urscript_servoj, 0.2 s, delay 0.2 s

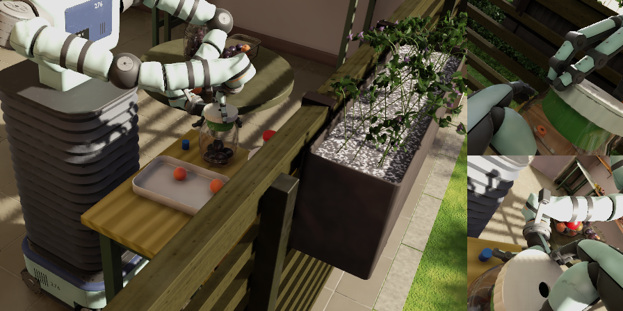R joints 82 0 -42 36 127 -118 -50, 482 100 169, 1 -2 -100, -73 69 -2, 81, tips 13 -18 100, 18 92 103, 3 90 105. L joints 63 48 -108 113 111 98 -2, 474 112 106, 66 -73 -17, -74 -67 0, 81, tips 12 31 89, 18 -110 90, 3 -111 91. Torso joints 270. Base. Camera 1127 -1040 939, -37 73 -58, 86 50 8
servoj([1.4339, -0.0052, -0.7351, 0.6252, 2.2148, -2.0517, -0.8702]) # right
rq_move(0) # right
set_thumb([0.013, -0.018, 0.100]) # right
set_index([0.018, 0.092, 0.103]) # right
set_middle([0.003, 0.090, 0.105]) # right
servoj([1.0914, 0.8400, -1.8823, 1.9731, 1.9315, 1.7096, -0.0367]) # left
rq_move(0) # left
set_thumb([0.012, 0.031, 0.089]) # left
set_index([0.018, -0.110, 0.090]) # left
set_middle([0.003, -0.111, 0.091]) # left
set_torso([0.270])
set_base([0.000, 0.000, 0.0000])

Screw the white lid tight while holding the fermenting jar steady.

servoj([1.4422, -0.0119, -0.7255, 0.5915, 2.2229, -2.0570, -0.8895]) # right
set_thumb([0.012, -0.002, 0.104]) # right
set_index([0.016, 0.074, 0.108]) # right
set_middle([0.004, 0.081, 0.106]) # right
servoj([1.0934, 0.8409, -1.8819, 1.9732, 1.9341, 1.7076, -0.0354]) # left
set_middle([0.003, -0.111, 0.090]) # left
set_base([0.000, 0.000, -0.0001])
